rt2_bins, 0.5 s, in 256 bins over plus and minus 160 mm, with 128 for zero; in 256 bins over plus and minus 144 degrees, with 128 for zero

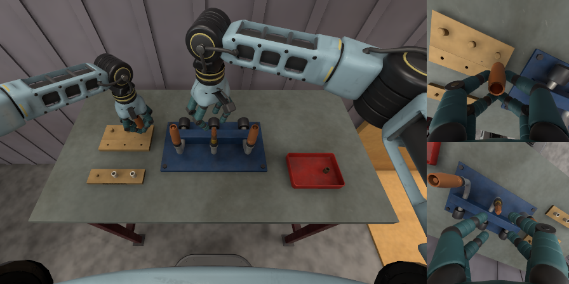R 473 9 216, 0 0 -100, -50 87 0, 32, tips 19 -24 131, 19 24 131, -19 24 131, -19 -24 131. L 542 245 89, 0 0 -100, 39 -92 0, 16, tips 19 15 130, 19 -17 130, -19 -5 128, -19 5 128. Base. Head 0 57. Camera 125 2 633, 55 0 -84, 0 -100 0

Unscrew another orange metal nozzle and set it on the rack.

0 128 128 107 128 128 128 203 128 131 128 128 124 128 128 125 128 128 131 128 140 133 121 129 128 128 253 128 128 128 128 128 128 128 128 128 128 128 128 128 128 128 128 128
